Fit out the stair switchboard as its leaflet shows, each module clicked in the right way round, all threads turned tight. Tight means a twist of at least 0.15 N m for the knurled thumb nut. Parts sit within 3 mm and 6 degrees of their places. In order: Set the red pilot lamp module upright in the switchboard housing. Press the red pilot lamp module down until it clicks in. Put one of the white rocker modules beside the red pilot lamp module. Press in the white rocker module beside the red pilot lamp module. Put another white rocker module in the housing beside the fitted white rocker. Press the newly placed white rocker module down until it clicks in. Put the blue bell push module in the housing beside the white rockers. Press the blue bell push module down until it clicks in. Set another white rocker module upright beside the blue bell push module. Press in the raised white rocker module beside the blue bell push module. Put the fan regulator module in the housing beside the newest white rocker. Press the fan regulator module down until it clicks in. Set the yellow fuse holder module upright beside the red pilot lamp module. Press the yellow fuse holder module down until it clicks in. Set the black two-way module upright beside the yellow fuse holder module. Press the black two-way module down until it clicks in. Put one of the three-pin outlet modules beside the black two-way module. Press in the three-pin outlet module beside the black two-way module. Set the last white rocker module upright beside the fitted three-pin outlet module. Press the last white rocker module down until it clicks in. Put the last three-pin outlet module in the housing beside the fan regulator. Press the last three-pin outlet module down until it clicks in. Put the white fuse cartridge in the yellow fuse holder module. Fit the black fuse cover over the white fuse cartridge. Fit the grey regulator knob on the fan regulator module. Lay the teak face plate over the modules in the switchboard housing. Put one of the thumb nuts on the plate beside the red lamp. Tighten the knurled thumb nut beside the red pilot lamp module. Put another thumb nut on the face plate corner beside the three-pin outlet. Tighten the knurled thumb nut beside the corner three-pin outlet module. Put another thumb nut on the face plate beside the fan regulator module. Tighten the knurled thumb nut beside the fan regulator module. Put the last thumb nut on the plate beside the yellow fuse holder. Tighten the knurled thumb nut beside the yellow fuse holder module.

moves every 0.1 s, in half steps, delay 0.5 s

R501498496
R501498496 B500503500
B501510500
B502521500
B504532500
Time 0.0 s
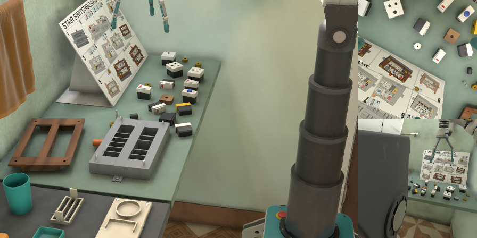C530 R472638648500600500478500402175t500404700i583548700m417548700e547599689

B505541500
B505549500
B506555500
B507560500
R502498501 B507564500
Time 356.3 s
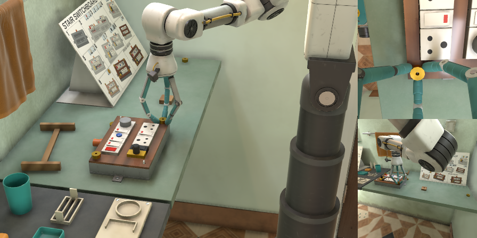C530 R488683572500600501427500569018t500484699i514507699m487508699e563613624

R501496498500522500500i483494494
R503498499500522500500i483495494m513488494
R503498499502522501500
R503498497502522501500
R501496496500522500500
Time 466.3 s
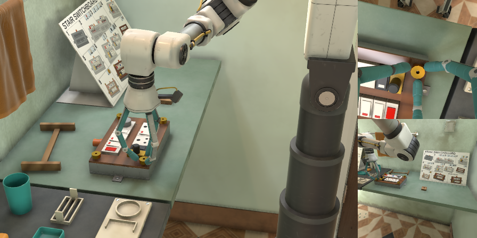C530 R478681523499600503450502413025t500481698i516509698m484509699e527614598

hold
R501498498500504500500t500509497i486492495m515491494
R501498498500522500500i485491494m516491494
R501498498500542500500t500510497m517490493
R501498498500558500500i484491494
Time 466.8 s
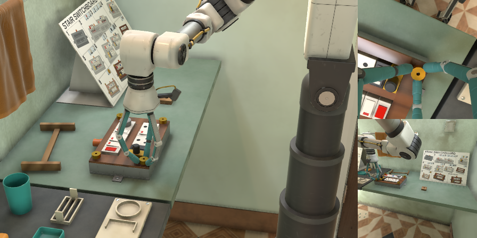C530 R478683523500600500467500406017t500486698i514508699m487507699e527613599

R503498497500564500500i482492493m516489493
R503498497500566500500t500511496i481493493m516488493
R503498497500566500500
R501498498500566500500t500513495i480493492m517486492
R501498498502562501500t500514495i477492491m519485491e516520487
R501498498502542501500
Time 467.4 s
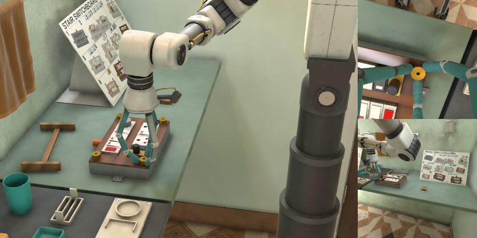C530 R477683523500600500449500414017t500486698i515506699m488508699e529615598

R501496496502522501500m518484491
hold
Ri475494491m517483491
hold
hold
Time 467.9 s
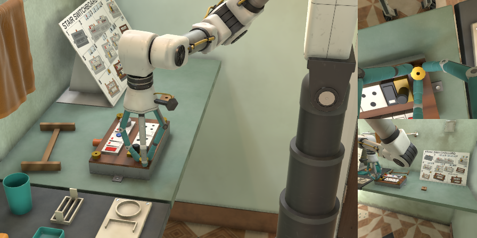C530 R478683523500600500414500448017t500486698i515506699m488508699e533621594

R501498498i475495491m517482491
Rt500510497i482495494m513487494
R501496498t500504499i494498498m504496498
Rt500499500i501500500m500501500
Rt500499500i501501500m499501500
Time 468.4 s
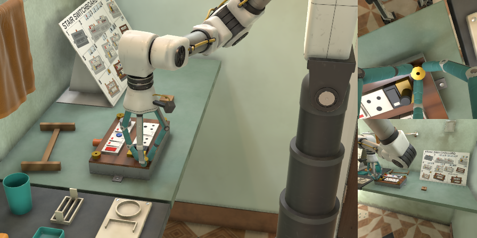C530 R478683523500600501410500456017t500486698i515506699m488508699e534621593

Rt500498500i501501500m498501500
Ri501502500
Rt500499500i501501500
Rm499500500
R503498499500494500500t500499500m497501500
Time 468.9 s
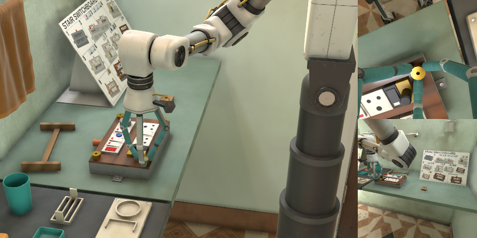C530 R477683523500600501410500456019t500485698i516506699m488509699e534621593

R503498497500456500500t500498500i500502500
R501498496500414500500t500497501m497501501
R501498496500384500500
R501498496500380500500i501501500
R501498496500414500500t500499500
R501500498t500502500i498499500m503498499
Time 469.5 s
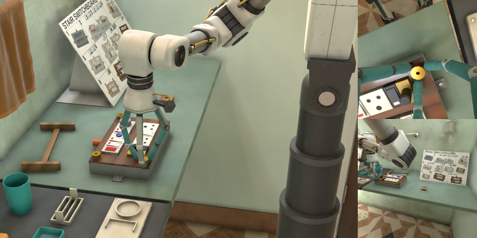C530 R477682523500600501410500456024t500482698i518508699m485510699e534621593

Rt500504500i496498500m505497499
Rt500504500
Rt500504500i496498500m503497500
R503498497500500500500t500501500i499500500m500499500
Rt500507498i491495497m509494497
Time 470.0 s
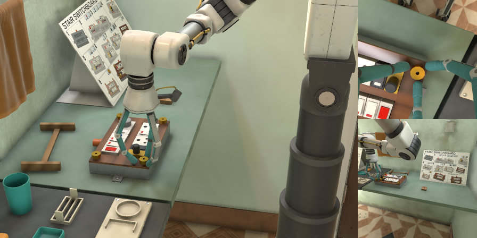C530 R477682522499600500461500408029t500479699i519510699m482511700e528613599

Rt500514495i482490493m518490493
R501498498t500518493i477487490m524487489
Ri479487490
R501498498500506500500
R501498498500514500500
R501496496500520500500
R501496496500522500500m522487490
R501498496500522500500
R503498497500522500500
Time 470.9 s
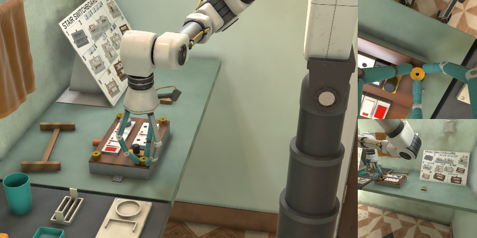C530 R478683522500600500467500406017t500486698i513508699m487507699e527613599

R503498497500522500500i477490490
R503496497500522500500m520485490
R503496497502522501500
R501496496502522501500i476492490m519483490
R501498496500522500500
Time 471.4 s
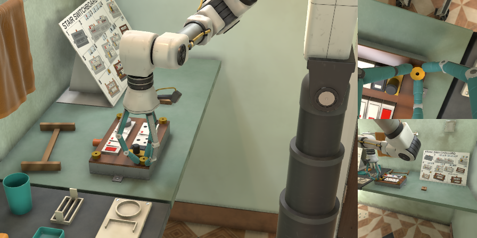C530 R477683522500600500455500411016t500485698i514506699m489508698e528614598

R501498496500522500500
R503498497500524500500i475494490m518482490
R503496497500524500500m517481490
R501496498500524500500
R500496500500522500500i476496491m518479490
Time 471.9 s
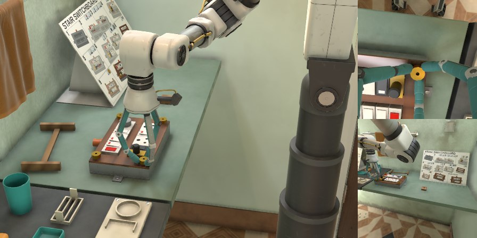C530 R477683523500600500441500419017t500485698i514505699m489510698e530616597

R500498500500522500500i476497491m517478490
R500496500502522501500i476498491m517477490
R500496500502522501500i475499492m516476490
R500496500502522501500e504502500
R500498500500516500500i475500492m515474490
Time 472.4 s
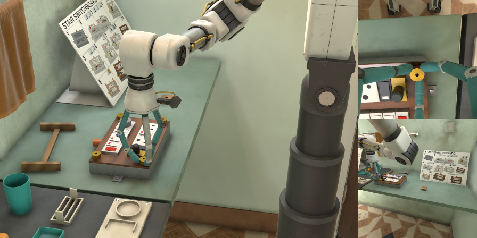C530 R478683522500600500428500431016t500486698i513504698m489511698e531618596

hold
Ri474501492m515473490
hold
Ri474502491m515472489
hold
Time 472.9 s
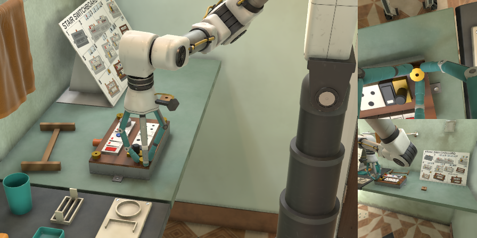C530 R478683522500600500418500443016t500486698i513504698m489511698e533620594

R500496500t500508498i488499497m510489496
Rt500501500i500499500m501500500
Rt500499500i501500500m499501500
R500496500t500499500i501501500m498500500
Rt500498500i500502500m497500500
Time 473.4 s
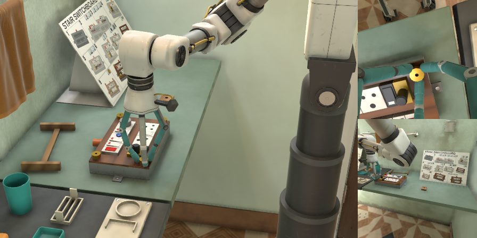C530 R478683522500600500416500446016t500486698i512504698m488511699e533620594

Rt500498500i501502500m497501500
Rt500497499i501503499
Rt500499500m498501500
hold
Rt500499500i502502500m499500500
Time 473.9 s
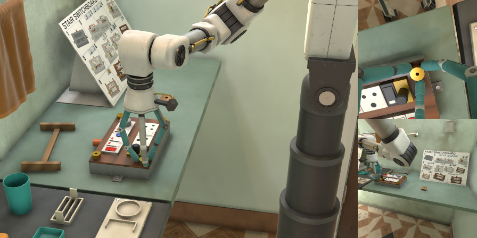C530 R478683522500600500416500446020t500484699i515504699m487512699e533620594

R503494497t500498500i502502501m498499500
R503486497t500497501i502503501
R501468498m498499500
R501448498e483482511
R501420498t500494500i505504500m494502500e461454524
R499390497t500488500i510506500m489505500e437420540
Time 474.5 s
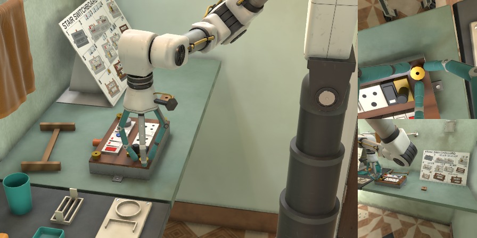C530 R477682522500600500416500446028t500480698i518508698m483513699e533620594

R501380496t500484500i514508500m486507500e427398545
R503390497500500500500t500483500i515509500m485508500e430392544
R503420497t500484500i515509500m485508500e449414532
R503454499m490506500e473448520
hold
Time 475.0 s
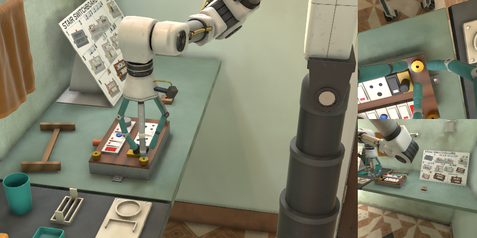C530 R478675522500600500416500446034t500476699i520511699m480512699e530617596

hold
hold
hold
hold
hold
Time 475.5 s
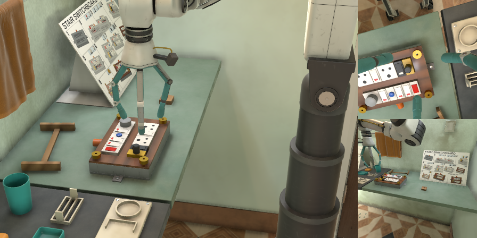C530 R477654522499600500416499446086t500450700i543525699m457524699e517598603

hold
hold
hold
hold
hold
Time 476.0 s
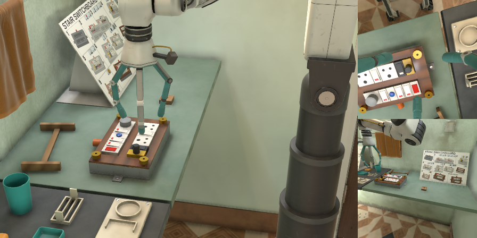C530 R478654522500600500416500446087t500450700i543525699m457525699e517597603

hold
hold
hold
hold
hold
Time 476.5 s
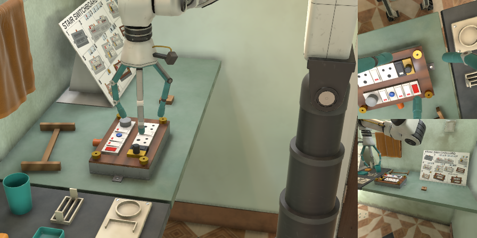C530 R477654522500600500416500446087t500450700i543525699m457525699e517597603

done
